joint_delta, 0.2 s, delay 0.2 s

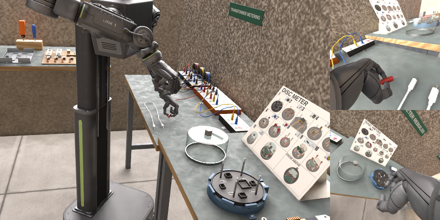R joints 21 112 -32 135 74 -37 39, 395 -343 352, 0 0 -100, 98 17 0, 12, tips 14 22 91, 14 57 92, 5 37 62, -8 34 55, -18 33 50. L joints -34 44 -30 117 -16 -22 85, 256 148 30, 5 -53 -85, -99 -11 0, 2, tips 15 -27 90, 16 -47 92, 6 -37 55, -8 -34 50, -18 -33 45. Torso joints 865. Base. Camera 717 -1281 731, -30 87 -40, 93 36 8

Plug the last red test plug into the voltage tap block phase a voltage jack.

R500500501500501500500499t500499500i501500500m500500500r500500500l500500500 L496509502518505490501498t501496499i501504498m500500499r500499498l500499499 B500500500
